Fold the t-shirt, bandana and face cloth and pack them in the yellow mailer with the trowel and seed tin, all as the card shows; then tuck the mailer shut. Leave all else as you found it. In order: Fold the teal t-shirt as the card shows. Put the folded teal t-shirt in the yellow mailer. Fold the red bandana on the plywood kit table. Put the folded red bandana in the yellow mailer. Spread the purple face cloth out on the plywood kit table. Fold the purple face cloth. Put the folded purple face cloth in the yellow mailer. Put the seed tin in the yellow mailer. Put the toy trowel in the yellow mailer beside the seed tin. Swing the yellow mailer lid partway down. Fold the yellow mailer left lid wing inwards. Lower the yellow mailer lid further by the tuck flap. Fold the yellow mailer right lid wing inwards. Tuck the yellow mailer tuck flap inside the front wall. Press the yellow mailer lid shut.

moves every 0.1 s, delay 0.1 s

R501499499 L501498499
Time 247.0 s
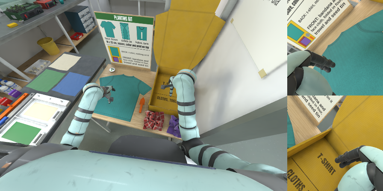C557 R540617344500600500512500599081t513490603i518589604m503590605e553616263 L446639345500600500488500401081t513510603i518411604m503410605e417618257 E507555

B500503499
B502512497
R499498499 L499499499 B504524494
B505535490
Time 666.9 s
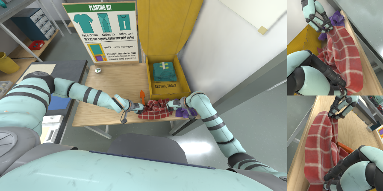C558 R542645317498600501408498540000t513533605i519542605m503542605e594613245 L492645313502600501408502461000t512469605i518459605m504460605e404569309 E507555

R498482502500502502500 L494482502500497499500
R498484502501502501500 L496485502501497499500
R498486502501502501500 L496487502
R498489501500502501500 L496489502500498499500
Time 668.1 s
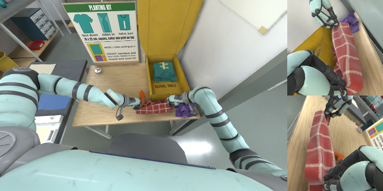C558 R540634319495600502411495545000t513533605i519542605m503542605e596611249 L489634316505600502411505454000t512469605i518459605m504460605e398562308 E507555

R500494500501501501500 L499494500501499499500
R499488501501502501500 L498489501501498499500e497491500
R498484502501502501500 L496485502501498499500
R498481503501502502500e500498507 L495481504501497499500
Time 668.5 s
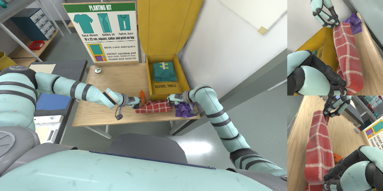C558 R540631320495600503412494546000t513533605i519542605m503542605e597611249 L488631316506600503412506453000t512469605i518459605m504460605e397561308 E507555

R497479504501503502500 L494478505501496498500
R496476505501503502500 L493476505501496498500
R495473506502503503500 L492474507502496498500
R495472508502504503500 L491473508502496497500
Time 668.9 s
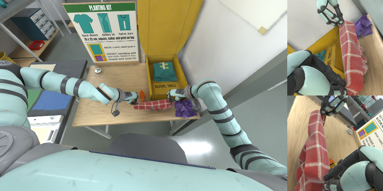C558 R538621322491600505414490550000t513533605i519542605m503542605e598609253 L485621319508600505415510448000t512469605i518459605m504460605e393555306 E507555

R495472509502504503500e499494517 L491472509502495497500
R494471509502504503500e497494518 L490471510502495498500
R493471510502504503500e498492520 L489471511502495498500
R492471511502503503500e497490521 L489472511502495497500
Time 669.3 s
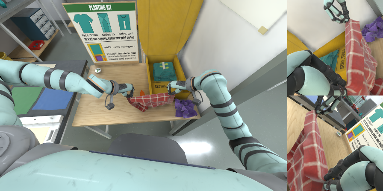C558 R536610326488599508417486554000t513533605i519542605m503542605e598606261 L482610323511599508419514443000t512469605i518458605m504460605e388546302 E507555

R491473511502503503500e496490521 L489473511502496497500
R491474512502503503500e495490520 L489474512502496498500
R491476511502503502500e494491519 L489476512502496498500
R492478511502503502500 L490478511502497498500
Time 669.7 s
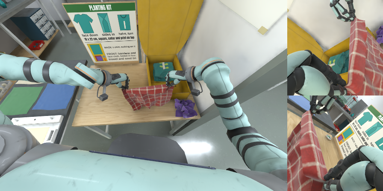C558 R532598332484598511421481558000t513533605i519542605m503542605e596602270 L477599329515598512424519438000t512469605i518458605m504460605e384537296 E507555

R493481510502502502500 L491481510502497498500
R493483509502502502500 L492483509501497498500
R494486507 L493486507501498499500
R496489505501501501500 L495489505501498499500
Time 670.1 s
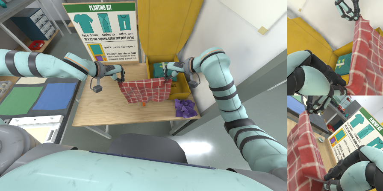C558 R527590337482597514423477560000t513533605i519542605m503543605e594598277 L473590334518597515428523434000t512469605i518458605m504460605e381531291 E507555

R498494503 L497494502
R500497500
L501498499
hold
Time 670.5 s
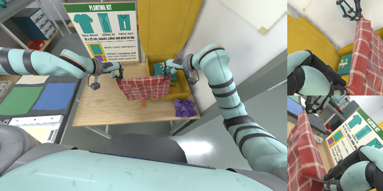C558 R526588339481597515424476560000t513533605i519542605m503543605e593596279 L471588336518597516429524433000t512469605i518458605m504460605e380530290 E507555

hold
hold
hold
hold
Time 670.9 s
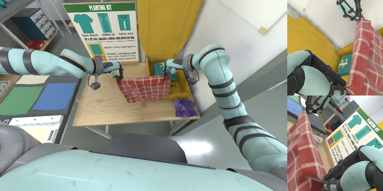C558 R526588339481597515424476560000t513533605i519542605m503543605e593596279 L472588336518597516429524433000t512469605i518458605m504460605e380530290 E507555

hold
hold
hold
R493497499500501500500 L493497499
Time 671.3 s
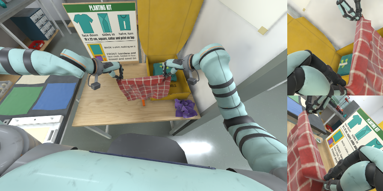C558 R527588339481597515424476560000t513533605i519542605m503543605e593596279 L472588336518597516429524433000t512469605i518458605m504460605e380530290 E507555

R485496500 L484496499
R478495500500502500500e483500511 L478495499
R474494499e480500512 L475495499
R476494499500502500500 L477494500t502487496
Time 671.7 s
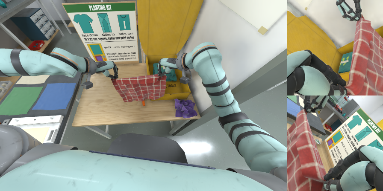C558 R519586339481597515425476562000t513533605i519542605m503543605e589596282 L464586336518597516429524434000t512469605i518458605m504460605e377527284 E507555

R482495499 L482495500
R491497499 L491497500
hold
hold
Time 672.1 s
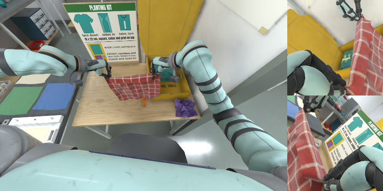C558 R512585339482597515426476563000t513533605i519542605m503543605e584595286 L458585337518597516429525433000t512469605i518458605m504459605e375525277 E507555

hold
L501498498
hold
R501498498 L501498498
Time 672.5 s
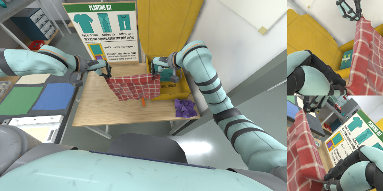C558 R512585339482597515426476563000t513533605i519542605m503543605e584595286 L458585336518597516429524433000t512469605i518458605m504459605e374525276 E507555

R502499498 L502498498
R502499498
L501499498
hold
hold
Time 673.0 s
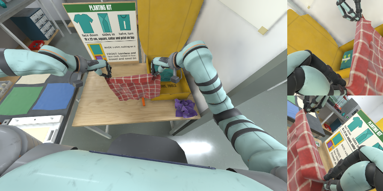C558 R512585339482597515426476563000t513533605i519542605m503543605e584595286 L458585336518597516429524434000t512469605i518458605m504459605e374525276 E507555

B500501502
L501498499 B505508513
B512519530
L496500502500500500500 B518529544
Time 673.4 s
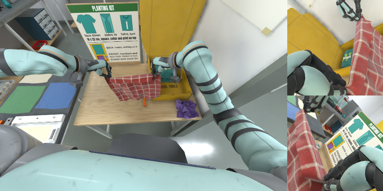C558 R512585340481597516426475563000t513533605i519542605m503543605e584595286 L457584337518597517429524434000t512469605i518458605m504459605e374525279 E507555

L492502504 B520532549
B518529543
B512519529
hold
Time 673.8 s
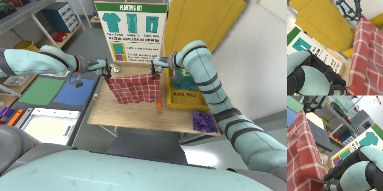C558 R513586339482597514426477563000t513533605i519542605m503543605e585595285 L458586336518597516430524433000t512468605i518458605m504459605e376525275 E507555

hold
hold
hold
hold
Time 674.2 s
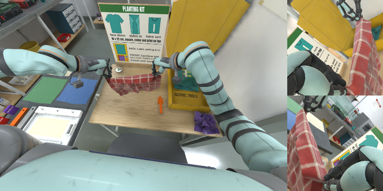C558 R513585339481597516426475563000t513533605i519542605m503543605e584595287 L459584336517597517429524434000t512468605i518458605m504459605e374525278 E507555

hold
hold
hold
hold
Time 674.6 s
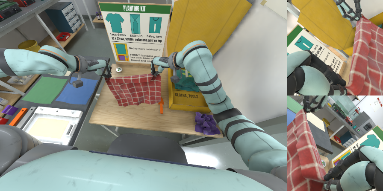C558 R513585339482597515426477563000t513533605i519542605m503543605e585595285 L458585336518597516429524433000t512468605i518458605m504459605e376525276 E507555

hold
hold
hold
hold
